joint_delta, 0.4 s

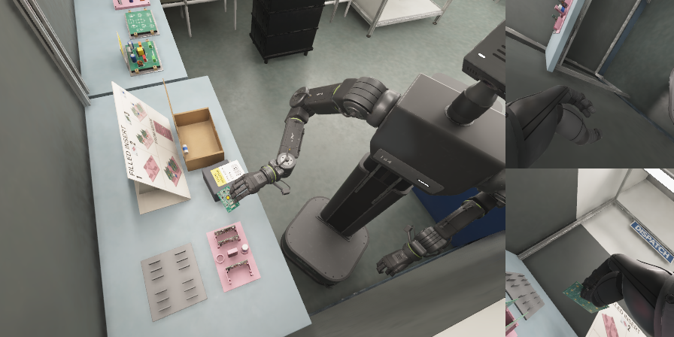R joints -28 41 -1 126 -59 -40 82, 456 -357 1041, 77 -33 -55, 58 -2 82, 0, tips 13 33 104, 18 42 105, 4 44 104, -11 44 102, -23 40 92. L joints -48 18 -10 129 -1 -42 -19, 223 187 818, 11 26 -96, -81 58 7, 28, tips 12 -19 105, 19 -59 105, 6 -60 105, -8 -33 55, -18 -33 50. Torso joints 841. Base. Camera 728 -132 1839, -43 -28 -86, -63 77 7

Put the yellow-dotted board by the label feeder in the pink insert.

R620677424508796503368500t501511496i499493497m500499500r501499499l500500500 L500500500500500500500499t500500500i500500500r500500500l500500499 B500500500
